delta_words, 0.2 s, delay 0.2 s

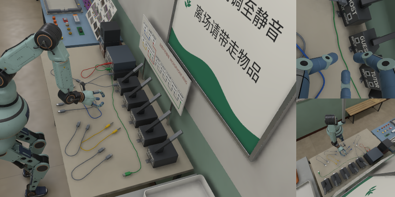R -124 1266 1290, 67 53 53, 75 -43 -50, 32, tips 0 -24 147, 21 12 146, -21 12 147. Base. Camera 1358, 9 69 72, 99 -13 0

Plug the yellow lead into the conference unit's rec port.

R right 12 down 15 near 109 tipnear 2 ccw 6 tipleft 2t500499500i500500500m500500500 B500500500
